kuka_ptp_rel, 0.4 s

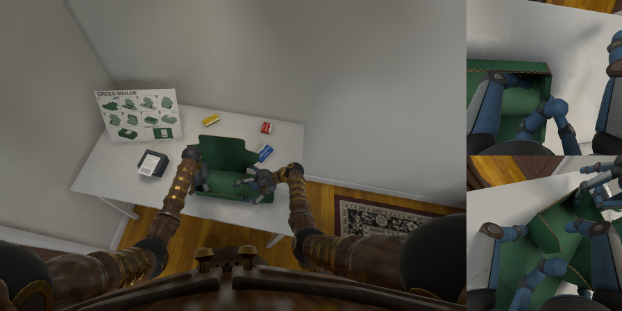R joints -26 6 41 57 44 -81 -30, 504 -86 37, -1 76 -64, 100 1 0, 167, tips 0 -58 180, 67 0 179, 0 129 168, 26 0 114. L joints -1 5 -12 74 -2 -79 -40, 553 153 44, 1 5 -100, -60 80 3, 96, tips 0 146 157, 41 -3 171, 3 30 113, -20 -4 182. Torso joints 714. Base. Camera 101 -4 1140, 48 -3 -88, -6 -100 0

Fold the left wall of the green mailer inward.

R: PTP_REL {A1 0.02, A2 0.02, A3 0.01, A4 -0.07, A5 -0.02, A6 0.03, A7 -0.05}
R: GRIP(172.1)
R: SET_thumb({thumb_x 0.0, thumb_y -5.7, thumb_z -3.7})
L: PTP_REL {A1 0.24, A2 -0.15, A3 0.08, A4 1.20, A5 0.46, A6 -0.87, A7 -2.33}
L: GRIP(104.0)
L: SET_index({index_x 1.0, index_y 0.7, index_z 0.9})
L: SET_middle({middle_x -6.2, middle_y -4.2, middle_z -3.2})
L: SET_ring({ring_x 1.7, ring_y -1.6, ring_z -1.3})
